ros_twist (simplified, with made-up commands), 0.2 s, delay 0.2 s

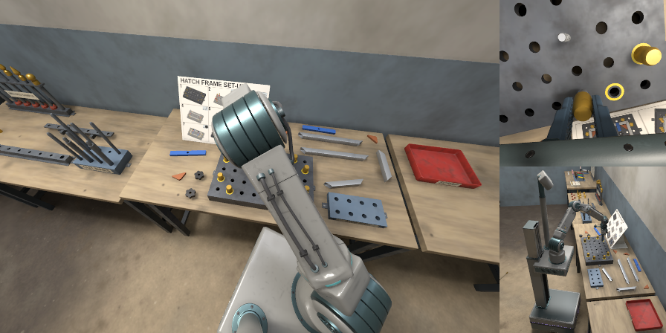R 441 409 110, 0 0 -100, -11 99 0, 23. Base. Head 26 56. Camera -13 182 725, 50 25 -83, 44 -90 0

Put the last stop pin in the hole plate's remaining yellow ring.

twist: {linear: {x: 0.002, y: 0.038, z: -0.012}, angular: {x: 0.00, y: 0.00, z: 0.00}}
gripper: {position: 0.000}
cmd_vel: {linear: {x: 0.000, y: 0.000}, angular: {z: 0.00}}
head: {pan: 0.00, tilt: 0.00}
